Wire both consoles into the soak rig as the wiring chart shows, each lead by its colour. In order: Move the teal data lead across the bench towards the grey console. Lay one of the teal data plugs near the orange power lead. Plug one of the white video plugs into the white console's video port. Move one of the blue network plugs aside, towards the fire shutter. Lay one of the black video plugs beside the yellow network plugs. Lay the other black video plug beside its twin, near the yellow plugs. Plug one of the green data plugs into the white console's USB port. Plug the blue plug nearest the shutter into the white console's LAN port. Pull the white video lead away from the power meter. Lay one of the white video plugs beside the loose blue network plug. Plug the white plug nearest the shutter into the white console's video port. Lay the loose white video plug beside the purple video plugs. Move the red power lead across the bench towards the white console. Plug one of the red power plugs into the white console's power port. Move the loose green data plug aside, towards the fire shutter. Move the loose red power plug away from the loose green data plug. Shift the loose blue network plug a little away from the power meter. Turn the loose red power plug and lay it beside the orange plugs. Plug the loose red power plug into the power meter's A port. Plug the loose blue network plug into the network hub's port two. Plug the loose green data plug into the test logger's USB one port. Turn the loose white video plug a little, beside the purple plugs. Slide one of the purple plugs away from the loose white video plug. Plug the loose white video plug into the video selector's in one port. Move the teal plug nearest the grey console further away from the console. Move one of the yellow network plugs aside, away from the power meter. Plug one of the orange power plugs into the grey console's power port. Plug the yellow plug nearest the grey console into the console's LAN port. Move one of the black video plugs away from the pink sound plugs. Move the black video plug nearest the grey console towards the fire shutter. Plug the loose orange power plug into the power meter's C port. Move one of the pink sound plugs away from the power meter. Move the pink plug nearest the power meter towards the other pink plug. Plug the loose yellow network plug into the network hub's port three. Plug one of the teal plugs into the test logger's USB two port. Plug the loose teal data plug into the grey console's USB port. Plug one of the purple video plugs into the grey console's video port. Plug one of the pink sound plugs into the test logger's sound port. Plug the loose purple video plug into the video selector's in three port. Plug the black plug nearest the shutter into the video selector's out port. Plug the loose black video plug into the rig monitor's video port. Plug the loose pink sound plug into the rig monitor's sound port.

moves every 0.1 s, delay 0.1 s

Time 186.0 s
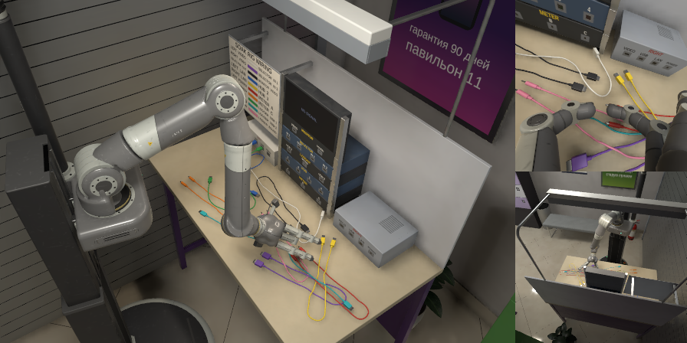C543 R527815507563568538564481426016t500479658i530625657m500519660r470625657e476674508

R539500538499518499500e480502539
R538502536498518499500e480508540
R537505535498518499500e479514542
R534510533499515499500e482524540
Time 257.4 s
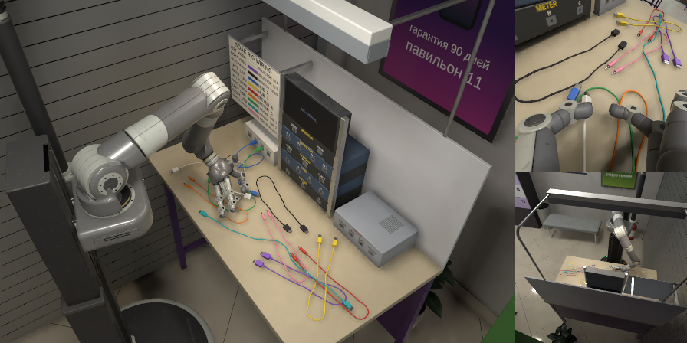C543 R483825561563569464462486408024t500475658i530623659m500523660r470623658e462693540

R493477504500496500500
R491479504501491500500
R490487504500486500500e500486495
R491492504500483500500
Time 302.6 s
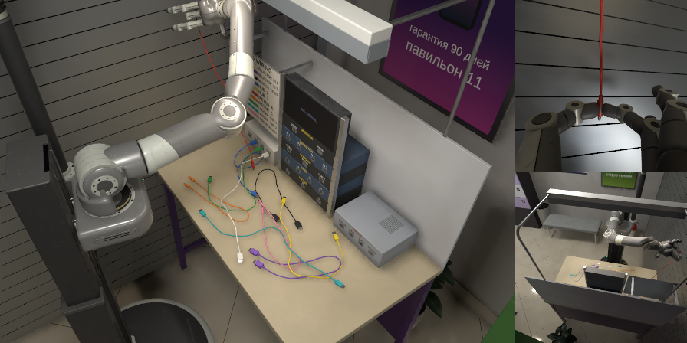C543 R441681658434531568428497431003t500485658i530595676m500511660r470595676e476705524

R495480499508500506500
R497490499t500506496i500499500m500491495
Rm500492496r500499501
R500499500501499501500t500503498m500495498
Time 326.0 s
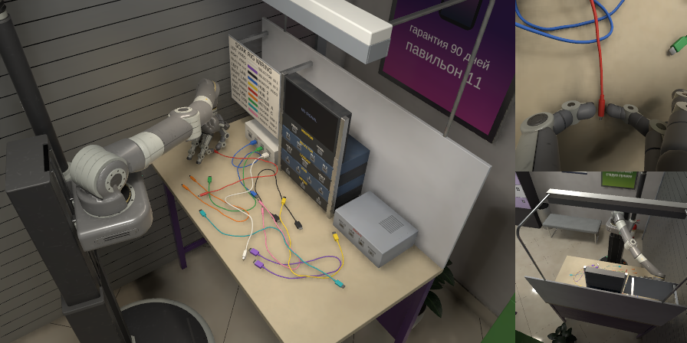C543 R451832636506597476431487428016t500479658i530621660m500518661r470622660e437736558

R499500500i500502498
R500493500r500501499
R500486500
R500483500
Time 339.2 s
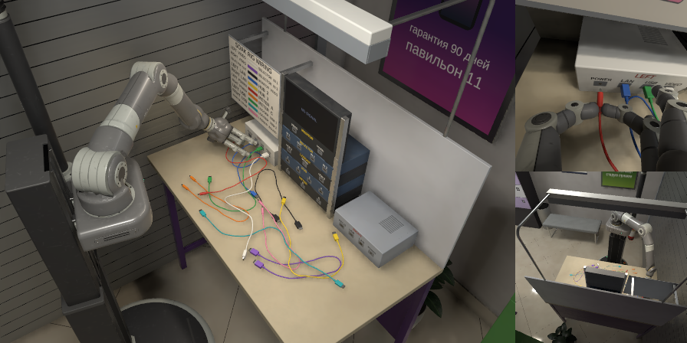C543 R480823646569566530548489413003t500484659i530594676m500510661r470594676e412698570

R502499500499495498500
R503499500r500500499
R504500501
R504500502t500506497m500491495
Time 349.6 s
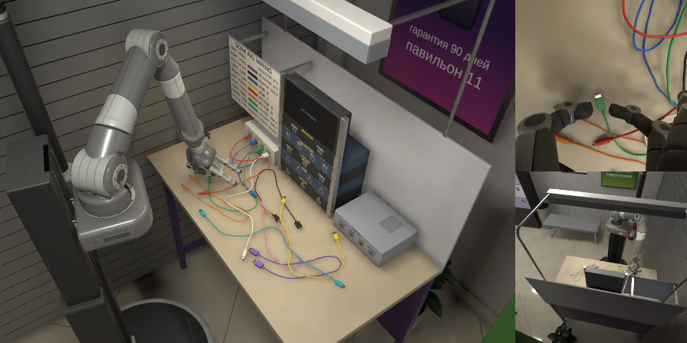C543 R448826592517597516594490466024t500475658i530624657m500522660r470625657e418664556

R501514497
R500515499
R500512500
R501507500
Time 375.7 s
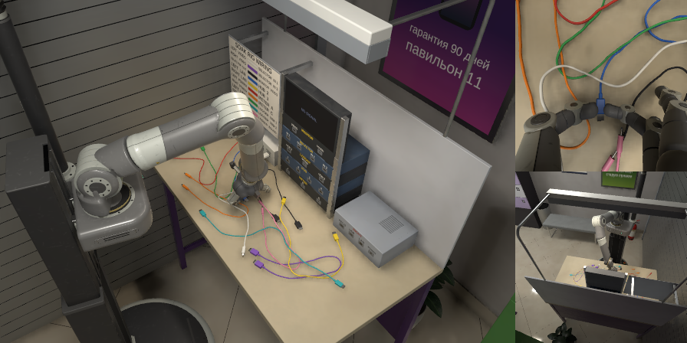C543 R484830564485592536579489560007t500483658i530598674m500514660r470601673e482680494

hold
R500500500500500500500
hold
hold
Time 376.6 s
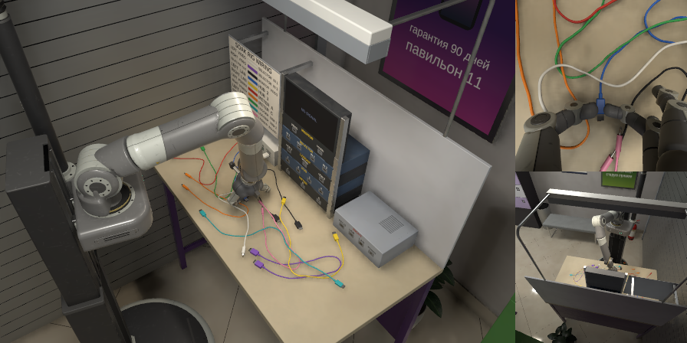C543 R484830564487592537579487560007t500483658i530595676m500514660r470598674e482680494

hold
Rt500503498m500494497r500498501
Rt500499500m500500501r500501500
Rt500498500m500502500r500499500
Rt500497500m500503500r500499500
Rt500495500m500505500r500499500
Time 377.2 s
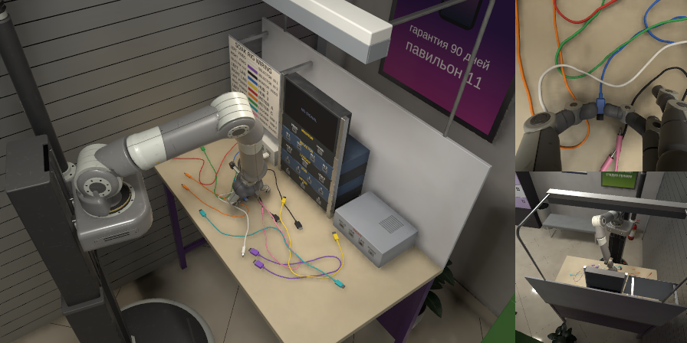C543 R484830564487592537579488560008t500483658i530595676m500514661r470599674e482680494

Ri500510495m500505500r500506497
Ri500517491r500515492
Ri500517490r500517490
Ri500516489r500517488
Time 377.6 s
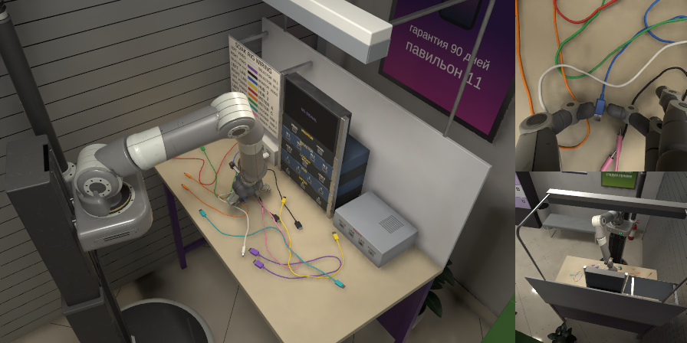C543 R484830564486592537579488560018t500478658i530604672m500519661r470605671e482680494

Ri500513490r500512491
Ri500510492
R500501499499501502500i500506495r500504497
R500500499
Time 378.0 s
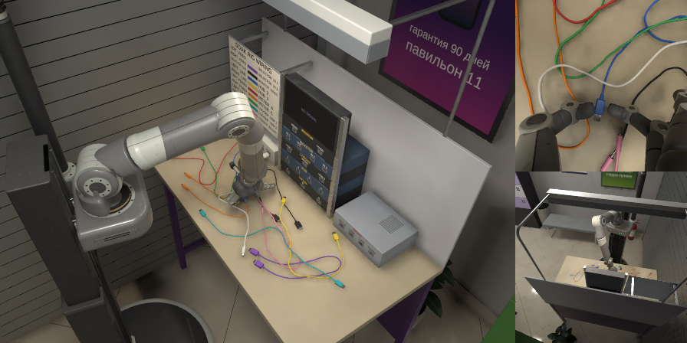C543 R484830564486592536579488560019t500478658i530621659m500520661r470623659e482680494

R499496499
R499489500r500501499
R500483500
R501485500
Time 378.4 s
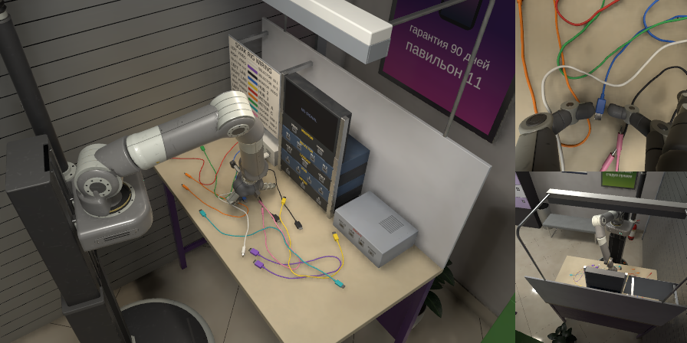C543 R484828564485592536580490559019t500478658i530624657m500520661r470623659e481678494

Rr500502498
hold
hold
R499498500
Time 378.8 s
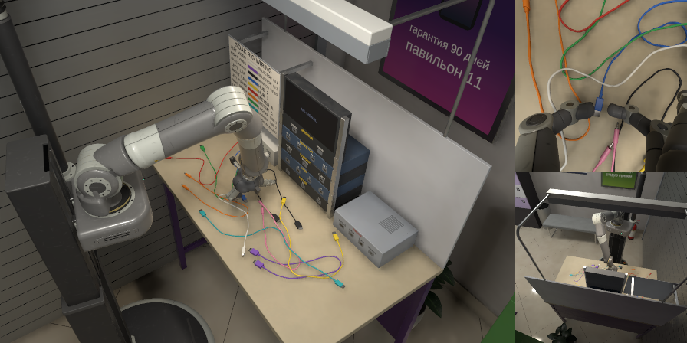C543 R484825564485592536580490559019t500478658i530624657m500520661r470623659e480675493

R496488503r500503497
R491478507500499501500
R481476515502496502500
R469481523505493503500
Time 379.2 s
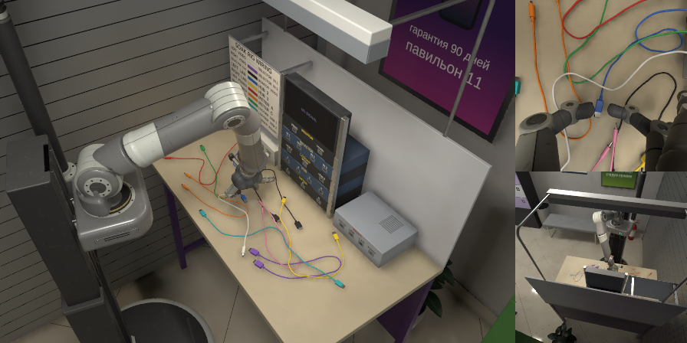C543 R483820566484592536580490560019t500478658i530624657m500520661r470623659e478670494

R463489528505492503500
R461495530505493504500
R460499531505493504500
R461499530505492504500
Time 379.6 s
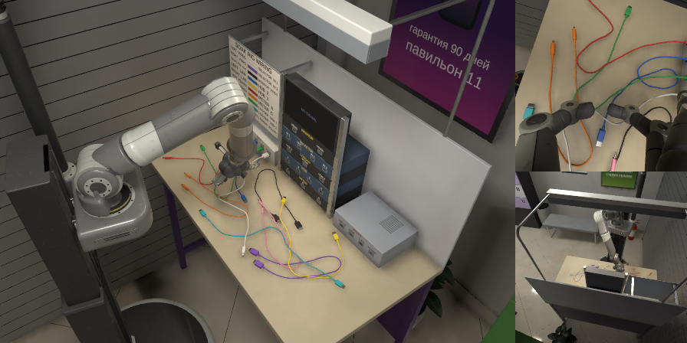C543 R467814577476589540573489567019t500478658i530624657m500520661r470623659e477670496

R460499530505492504500
R460499531505492504500
R460500531505491505500
R461500530505491506500
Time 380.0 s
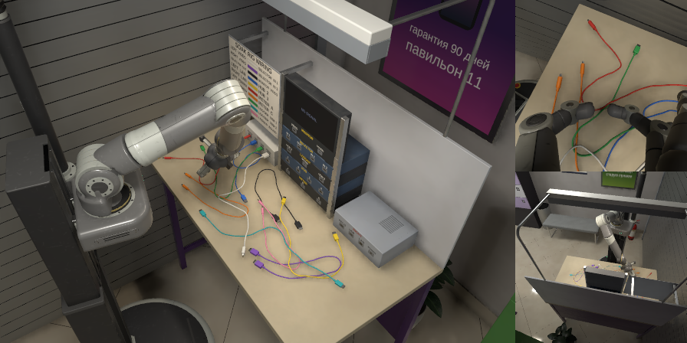C543 R449813591466584542565488575019t500477658i530624657m500520661r470622659e478676503

R460499530505492506500
R461499530505492505500
R460500530504493505500
R460500531504493505500
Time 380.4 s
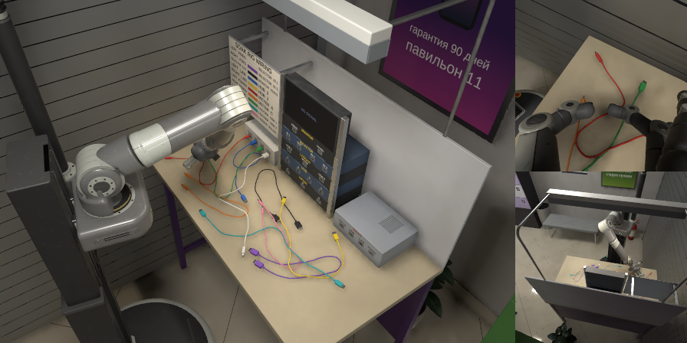C543 R431813605454578543555488582019t500478658i530624657m500520661r470622659e479686512

R460502530504493505500
R462505529503493504500
R466514526503494504500
R472522521503496503500
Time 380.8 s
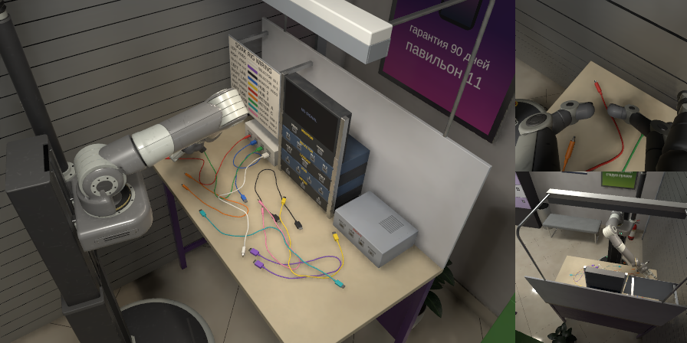C543 R413814618444572540546487588019t500477658i530624657m500520661r470622659e475696523

R483525512
R493522505501500501500
R498514501
hold
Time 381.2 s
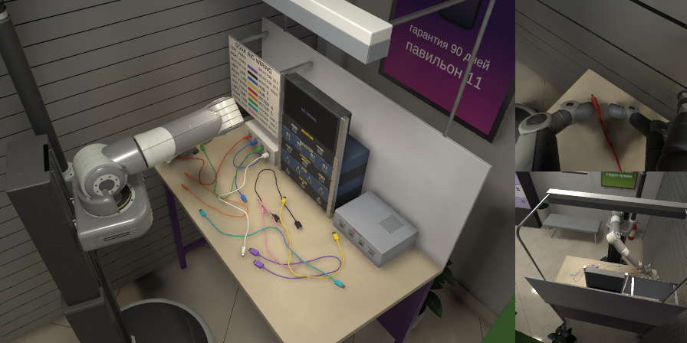C543 R404824625439569539543487589019t500477658i530624657m500520661r470622659e472709530

hold
hold
hold
Re496493505
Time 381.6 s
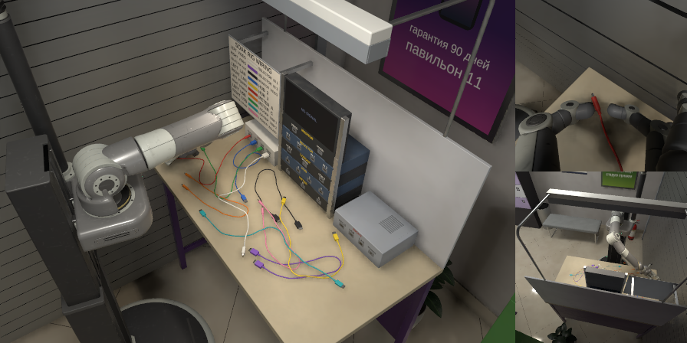C543 R404825625439569540543487589019t500477658i530624657m500520661r470622659e473710530

Re493488509
Re492489510
Re492488509
Re492487509
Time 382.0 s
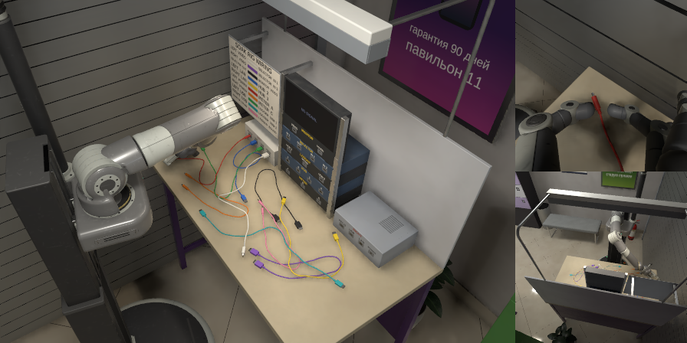C543 R404826625439569540543487589019t500477658i530624657m500520661r470622659e470707533

Re491489510
Re490490511
Re489489511
Re489488510
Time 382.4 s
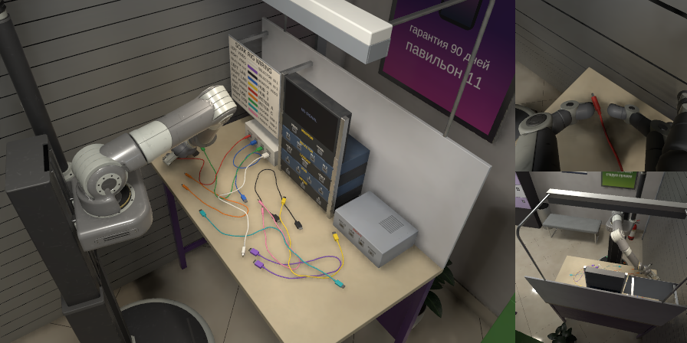C543 R404825625439569540543487589019t500477658i530624657m500520661r470622659e466702538

Re487488512
Re486488512
Re484488513
Re483488513
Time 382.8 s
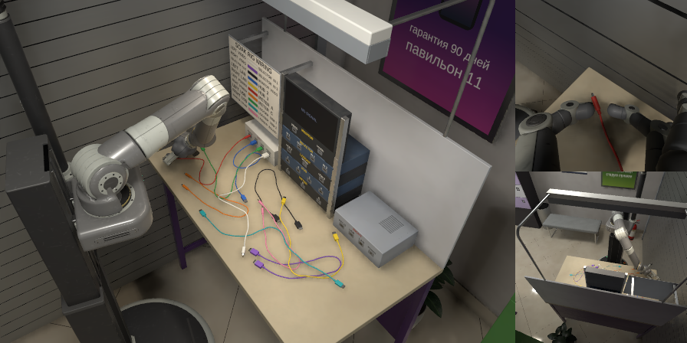C543 R405825625440569540543486589019t500477658i530624657m500520661r470622659e461697543

Re481488514
Re479489515
Re476488516
Re475490516
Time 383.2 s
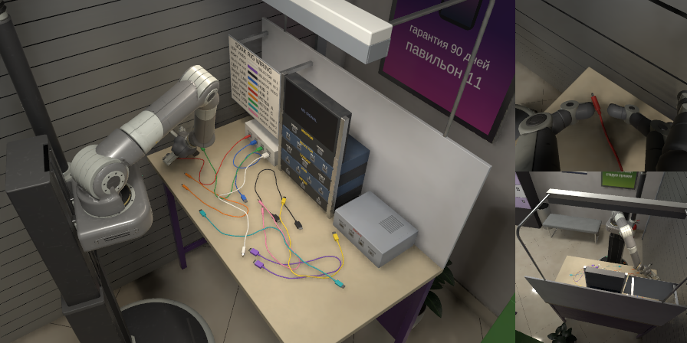C543 R405825625439569540543487589019t500477658i530624657m500520661r470622659e452692549

R500500500e474492516
Re480495512
hold
hold
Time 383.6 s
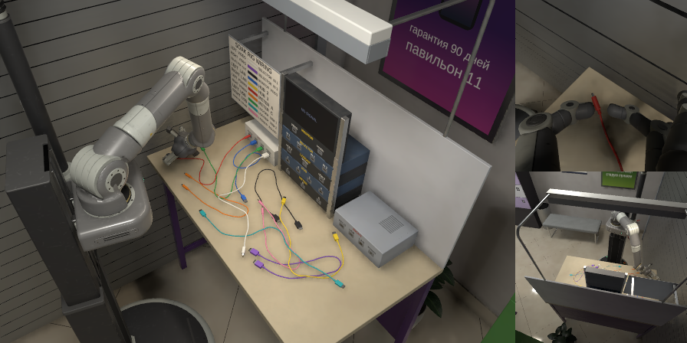C543 R404825625439569540543487589019t500477658i530624657m500520661r470622659e442688556

hold
hold
R498505500500499499500
R496511501
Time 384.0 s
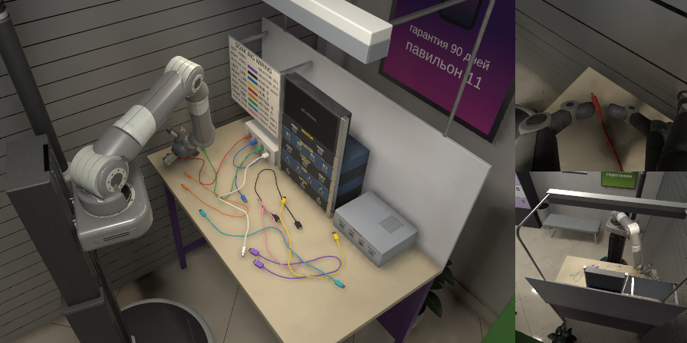C543 R404825625440569540543487589019t500477658i530624657m500520661r470622659e442688556

R497513500
R500512499
R501508500
R500506500
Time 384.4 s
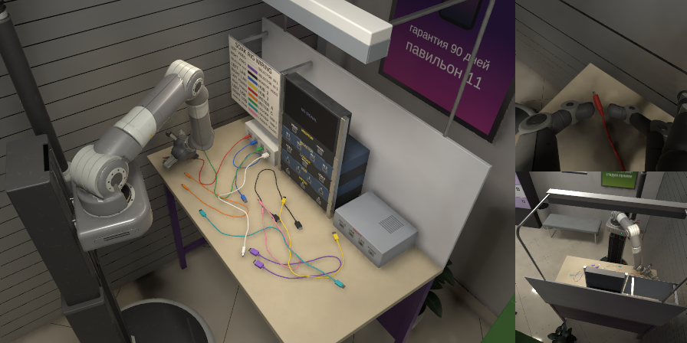C543 R404831625440569539542486590019t500477658i530624657m500520661r470622659e442693557

hold
hold
Rt500503501m500495500r500502498
R500501500t500504501m500494500
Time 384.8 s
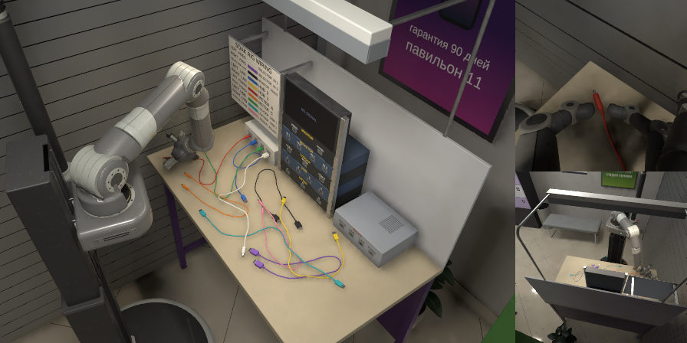C543 R404832625440569539543486589019t500478657i530624657m500520661r470622659e442694557

hold
Rt500504500m500494499
Rm500494499
Rt500503501m500495500
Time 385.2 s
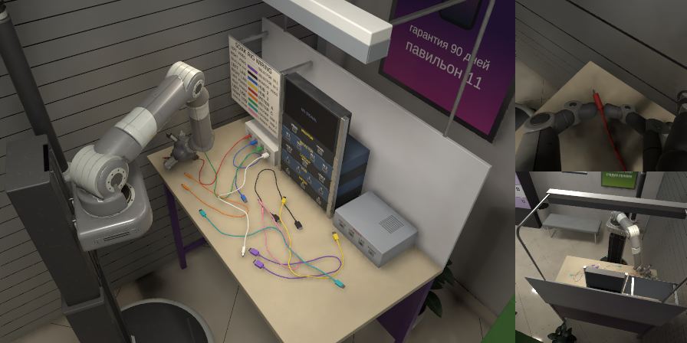C543 R404832625440570539542486589007t500483658i530624657m500513660r470622660e442694557

R500500500t500504500m500495500
Rt500500499m500498499
Rt500501498i500495504m500495496r500499500
Ri500493506r500496504
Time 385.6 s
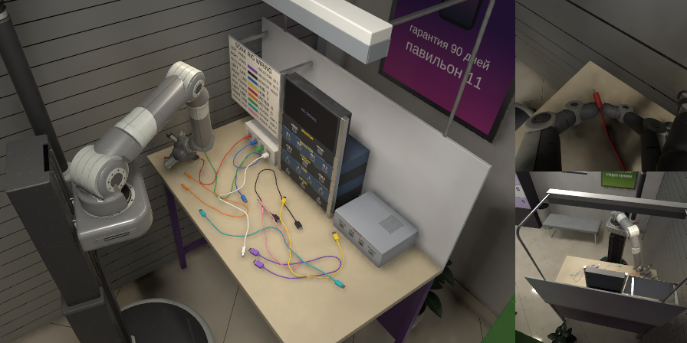C543 R404832625440570539542486589004t500483658i530624657m500511661r470621660e442694557

Rt500503499i500492506m500495497r500494505
Rt500504499i500492506m500495498r500494505
R500501499499500500500i500492506r500493505
Ri500492505r500493505
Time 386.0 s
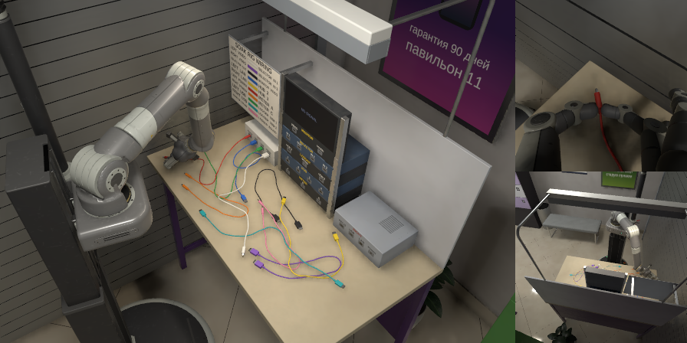C543 R404832625440570540542486589003t500483658i530614665m500510660r470618663e442694557

Ri500492505r500494505
Ri500492505
R499500499t500506497m500491495
R500499500t500508495i500494503m500487492r500495504
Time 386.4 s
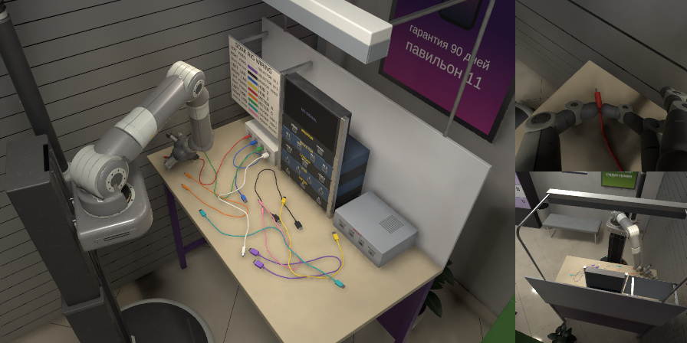C543 R404831625441570540542485589003t500484658i530605671m500510660r470616664e442693557

R500497500i500494503r500494504
R500495500t500508496i500494503m500488493r500493505
R500487499i500495502
R500476499
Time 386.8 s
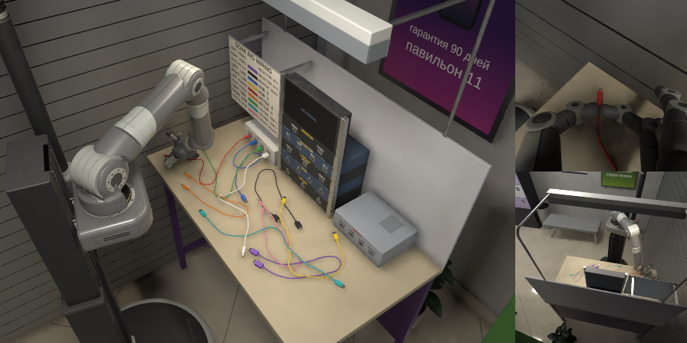C543 R404830625440570539542486589000t500485658i530598675m500508659r470608670e442692557

R501463498t500507496i500497501m500490495
R503455494499500500500t500505497i500498501m500495498r500501499
R505456490498504497500i500499501e487452486
R506462487496509493500t500506496m500494497
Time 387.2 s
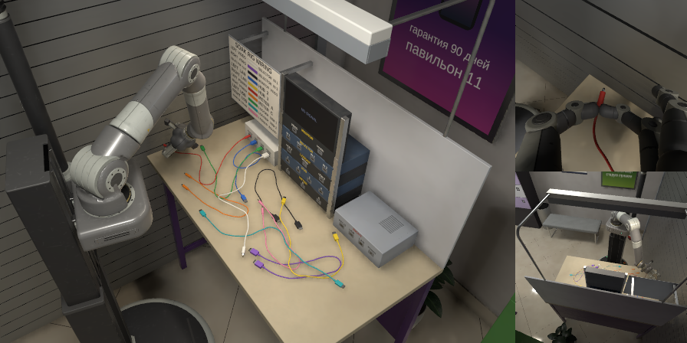C543 R405813624442571540544486589000t500484659i530594676m500507659r470605672e440678553

R505471485494512491500t500507495m500492496
R506480485493513490500t500508495m500491495
R507487484493513491500t500509494m500490494
R507491482493513491500m500489494
